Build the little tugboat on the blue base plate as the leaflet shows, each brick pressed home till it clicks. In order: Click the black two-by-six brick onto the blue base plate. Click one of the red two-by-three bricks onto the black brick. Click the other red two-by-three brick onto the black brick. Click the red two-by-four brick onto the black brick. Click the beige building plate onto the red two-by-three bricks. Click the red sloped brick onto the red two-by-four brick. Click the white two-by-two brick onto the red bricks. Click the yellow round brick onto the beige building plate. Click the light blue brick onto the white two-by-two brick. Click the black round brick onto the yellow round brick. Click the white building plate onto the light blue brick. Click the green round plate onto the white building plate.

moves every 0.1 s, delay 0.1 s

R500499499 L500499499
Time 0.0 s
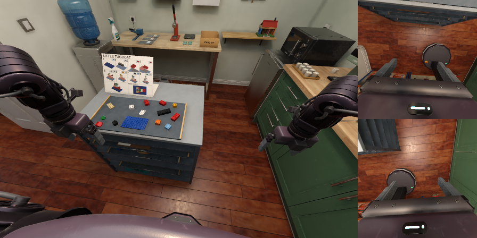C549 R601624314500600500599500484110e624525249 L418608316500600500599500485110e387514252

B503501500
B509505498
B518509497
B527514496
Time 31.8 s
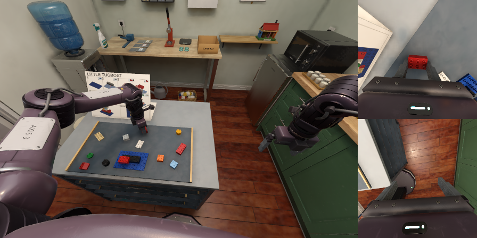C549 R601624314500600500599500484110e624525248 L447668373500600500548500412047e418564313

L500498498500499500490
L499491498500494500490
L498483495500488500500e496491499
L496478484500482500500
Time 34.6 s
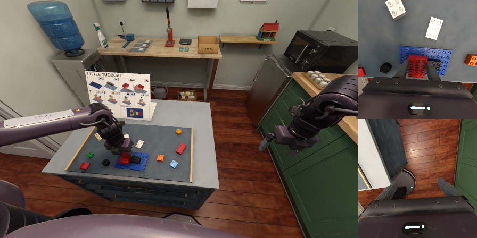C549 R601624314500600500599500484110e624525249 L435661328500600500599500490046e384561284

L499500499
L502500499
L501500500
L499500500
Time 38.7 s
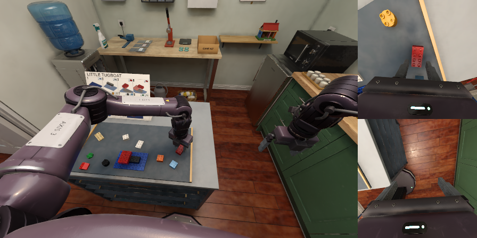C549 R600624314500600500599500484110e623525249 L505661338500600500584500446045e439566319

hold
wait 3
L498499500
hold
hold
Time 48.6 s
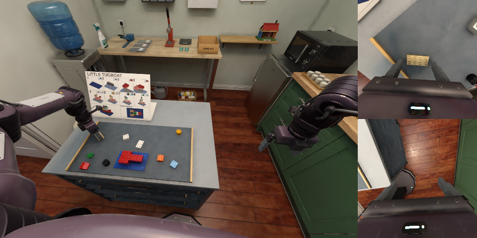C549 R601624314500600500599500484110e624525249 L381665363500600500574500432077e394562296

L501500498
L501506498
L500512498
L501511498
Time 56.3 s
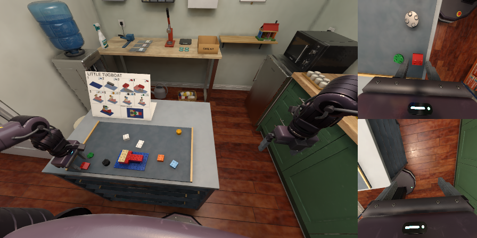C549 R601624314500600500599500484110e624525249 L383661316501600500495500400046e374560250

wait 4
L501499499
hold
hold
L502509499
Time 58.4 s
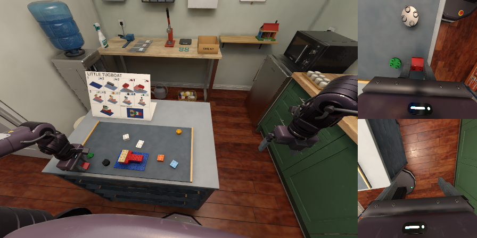C549 R601624314500600500599500484110e624525249 L383668316500600500495500400030e374560254

L505484499500510500500
L509481500500519500500
L517480501500528500500
L523482501500534501500
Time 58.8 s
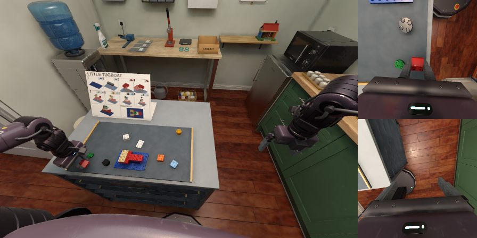C549 R601624314500600500599500484110e624525249 L386661317501600500474500403030e374560251

L527485501500536501500
L529487502500536500500
L529489502500536499500
L529491502500536499500
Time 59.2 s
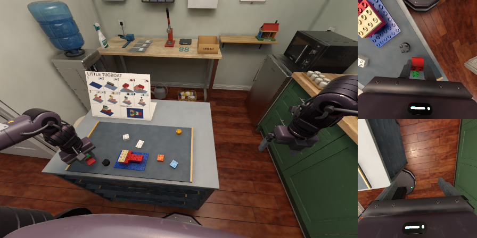C549 R601624314500600500599500484110e624525249 L398655318500600500427500432030e374559253

L530492502500536500500
L530493502500537500500
L530494502500537500500
L531495502500536499500
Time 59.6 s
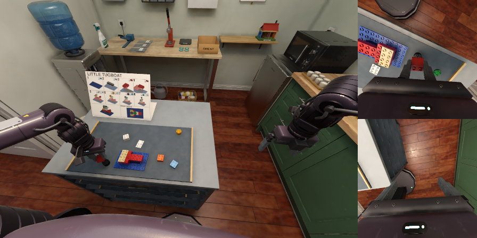C549 R601624314500600500599500484110e624525249 L411652319500600500402500483030e375559259

L531496502500536499500e505496523
Re498497503 L530497502500536500500e507494525
L530498502501536500500e509495525
L530498502500536500500e510496526
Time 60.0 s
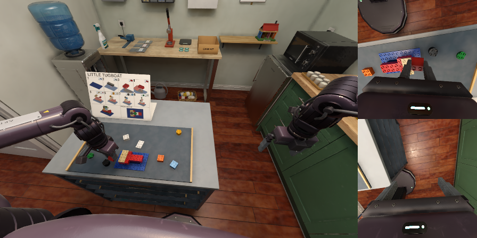C549 R601624314500600499599500484110e624524250 L425651321500600500408500538030e377558269

L531498501500536500500e512496528
L530499502500536500500e514495528
L530501502500536499500
L530502502500536499500
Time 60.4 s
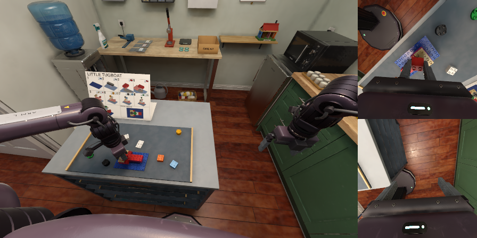C549 R601624314500600500599500484110e623524249 L438650322500600500442500582030e382555280

L528504502500536500500
L524504502500535500500
L518505501500530499500
L513505500500523499500
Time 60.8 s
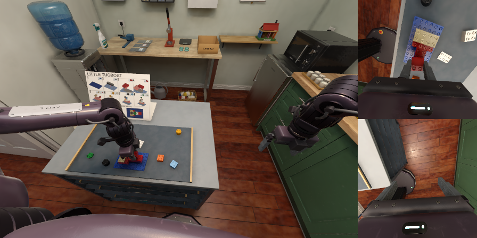C549 R601624314500600500599500484110e623524249 L449652323500600500488500599030e389555291

L507504499500513500500
L503502499
hold
hold
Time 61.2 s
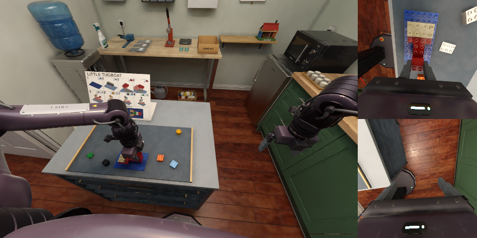C549 R601624314500600500599500484110e623524249 L453654323500600499510501600030e392555294

hold
hold
hold
L499500499
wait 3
L498503499
L498506499
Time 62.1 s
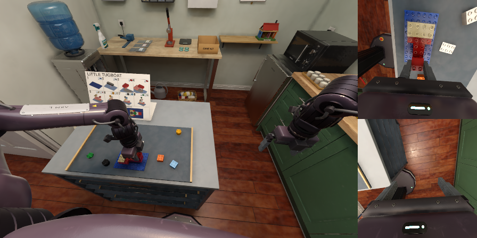C549 R601624314500600500599500484110e623524249 L453654323500600500509500600030e392555294

L500506499
L501503499
L499501500e503497503
L497501501
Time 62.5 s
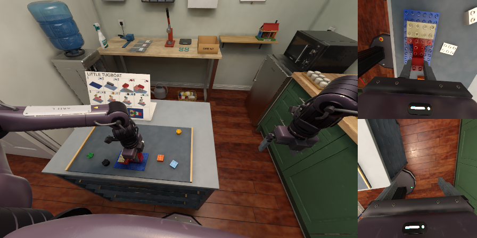C549 R601624314500600500599500484110e623524249 L452656323500600500509500600030e392556295

L498501499
L500500496
L501500498
L501500501
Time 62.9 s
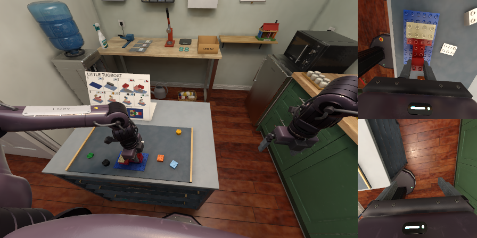C549 R601624314500600500599500484110e623524249 L452657323500600500510500600030e392555294

L499500501
L497501499
L498503498
L500505498
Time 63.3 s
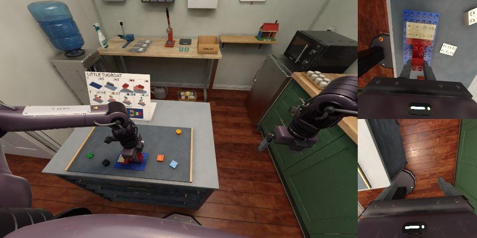C549 R601624314500600500599500484110e623524249 L452657324500600500509500600030e392556295

L500507498
L500509498
L500508498
hold
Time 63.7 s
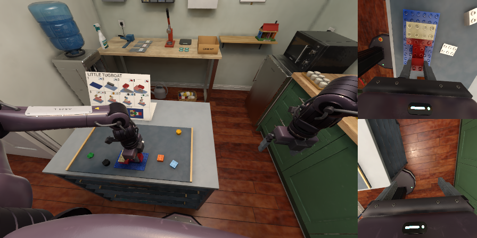C549 R601624314500600500599500484110e623524250 L452658324500600500509500600030e392556296

L500505498
L500502498
L500501498
hold
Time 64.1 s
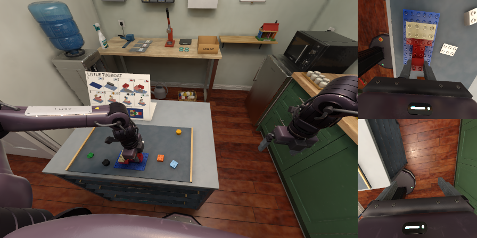C549 R601624314500600500599500484110e623524250 L452657324500600500509500600030e392556295

hold
hold
L500501498500501500512
hold
hold
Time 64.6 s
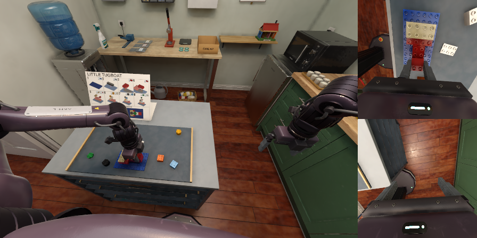C549 R601624314500600500599500484110e623524249 L452657324500600500510500600030e392556295

hold
L499498499
L499491499
L498483501500499500503
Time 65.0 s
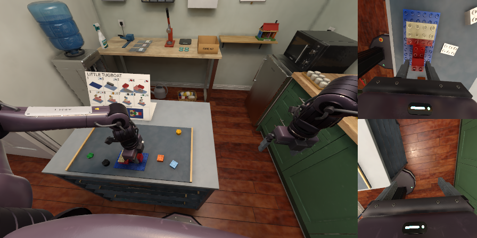C549 R601624314500600500599500484110e623524249 L452658323500600500510500599042e392556295

L492480510500496500500
L483481521500492500500
L473490533500489500500
L467500541500487500500
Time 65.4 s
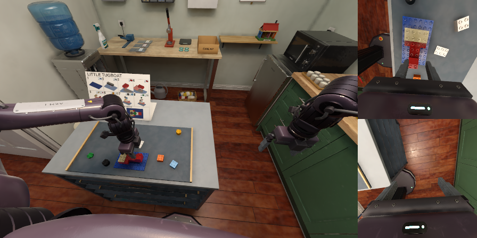C549 R601624314500600500599500484110e623524249 L448650328500600500504500600045e390554292

L466507543500485500500
L467511542501485500500
L470515537501486500500e512502513
L474518531500486500500
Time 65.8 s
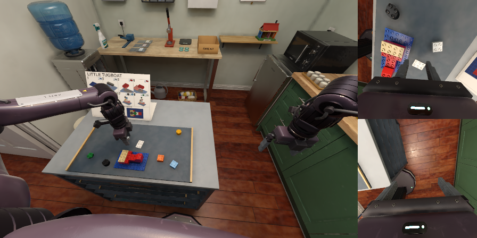C549 R601624314500600500599500484110e623524249 L434652347500600500482500598045e391555293

L481517524501488500500
L488515515501491501500
L494510507501495501500
L498505501
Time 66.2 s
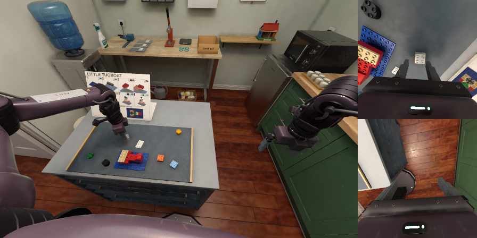C549 R601624314500600500599500484110e623524249 L425659358500600500466501594045e396557298

hold
hold
hold
hold
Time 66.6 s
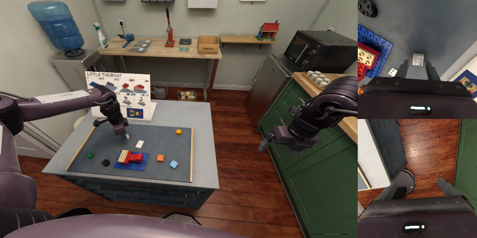C549 R601624314500600500599500484110e623524249 L424661359500600500463500593045e396558299

L499509500
L499517500
L499515499
L500509499
